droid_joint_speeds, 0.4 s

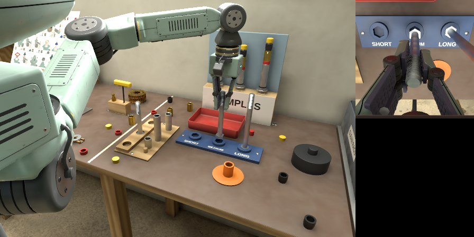R joints -31 111 86 86 70 96 123, 756 -140 919, -1 0 -100, 1 -100 0, 14. Torso joints 573. Base. Camera 66 -329 1236, 79 39 -47, 44 -90 -1

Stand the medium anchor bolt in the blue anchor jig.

[0.01, -0.01, 0.01, 0.00, 0.01, 0.00, 0.00, 1.00, 0.000, 0.000, 0.000, 0.000]
